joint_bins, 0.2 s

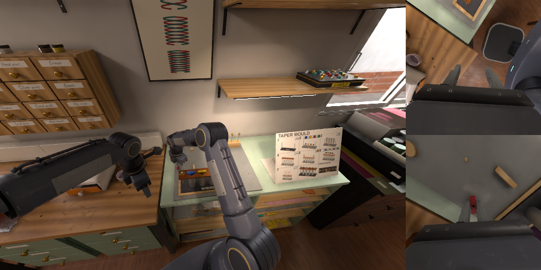R joints -5 58 -4 69 -21 55 84, 597 -176 36, 0 0 -100, -93 -36 0, 14. L joints -17 30 25 95 -29 74 -29, 403 19 244, 0 0 -100, -99 -14 0, 60. Torso joints 533. Base. Camera 49 -42 737, 68 -37 -63, -48 -88 0

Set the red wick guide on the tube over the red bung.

126 121 127 130 130 134 130 19 128 128 128 128 128 128 128 139 128 128 128 128
